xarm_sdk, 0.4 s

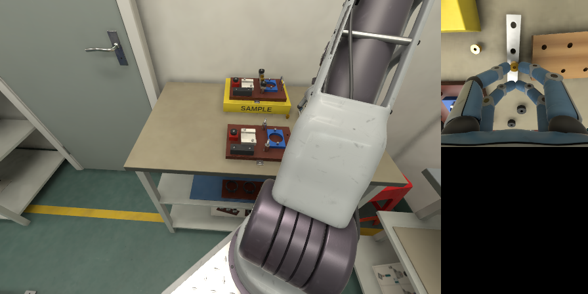R 540 -530 44, 1 -1 -100, -67 -74 0, 11, tips 18 -13 146, 18 14 146, -18 7 145, -18 -5 145. Base. Camera 287 141 543, 52 -42 -74, -63 -78 0
arm.set_servo_cartesian([540.3, -529.9, 43.9, -180.0, -0.8, -42.4])
arm.set_gripper_position(76)
arm.move_thumb(18.4, -13.4, 145.9)
arm.move_index(18.4, 13.9, 145.9)
arm.move_middle(-18.4, 7.4, 145.1)
arm.move_ring(-18.4, -4.8, 145.0)
base.move(0.0, 0.0, 0.0)

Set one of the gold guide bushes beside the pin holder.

arm.set_servo_cartesian([470.7, -526.1, 45.6, -180.0, -0.6, -42.7])
arm.set_gripper_position(0)
arm.move_thumb(18.4, -7.9, 143.6)
arm.move_index(18.4, 5.1, 142.4)
arm.move_middle(-18.4, 1.8, 142.6)
arm.move_ring(-18.4, 0.4, 142.4)
base.move(0.1, 0.1, 0.0)
